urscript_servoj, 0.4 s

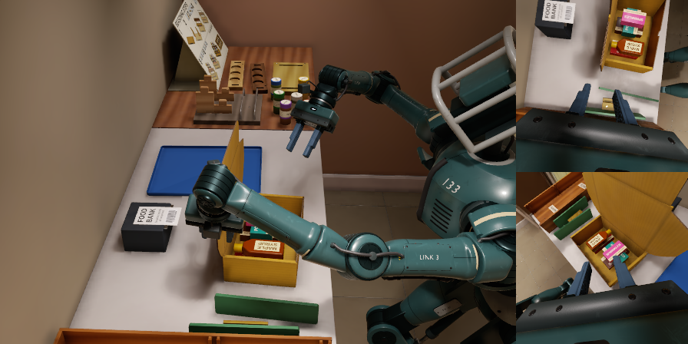R joints 95 64 -66 118 -76 66 2, 451 -151 238, 41 61 -68, 82 -57 0, 40. L joints 98 17 -43 32 -103 111 -77, 623 199 241, 6 -45 -89, -99 9 -11, 41. Torso joints 277. Base. Camera 492 1126 1005, 4 -84 -55, -100 -5 -1
servoj([1.6571, 1.1086, -1.1567, 2.0525, -1.3214, 1.1552, 0.0432]) # right
rq_move(162) # right
servoj([1.7021, 0.3021, -0.7544, 0.5658, -1.7970, 1.9362, -1.3508]) # left
rq_move(161) # left
set_torso([0.277])
set_base([0.000, 0.000, 0.0000])

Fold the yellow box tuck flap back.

servoj([1.6488, 0.9324, -1.0828, 1.5249, -1.1058, 1.3337, -0.4695]) # right
